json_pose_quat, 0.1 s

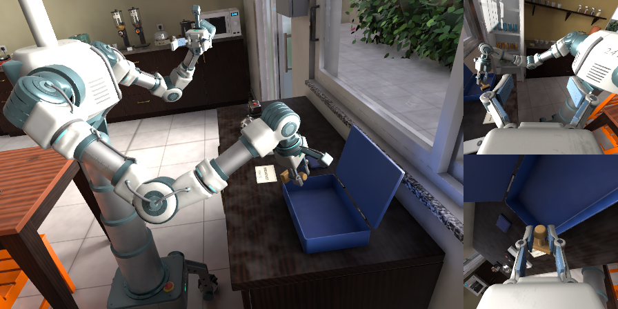R 618 -242 106, 29 29 -91, -67 -62 -41, 25. L 353 132 412, -28 -96 -7, -96 28 9, 96. Camera 425 -899 582, 2 87 -50, 99 -9 -12
{"right": {"position": [0.618, -0.242, 0.106], "rotation": [0.194, -0.897, 0.389, -0.079], "gripper": 0.025}, "left": {"position": [0.353, 0.132, 0.412], "rotation": [0.566, 0.464, -0.565, 0.382], "gripper": 0.096}}

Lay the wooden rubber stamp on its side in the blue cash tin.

{"right": {"position": [0.632, -0.248, 0.098], "rotation": [0.197, -0.877, 0.437, -0.019], "gripper": 0.016}, "left": {"rotation": [0.565, 0.464, -0.565, 0.382]}}
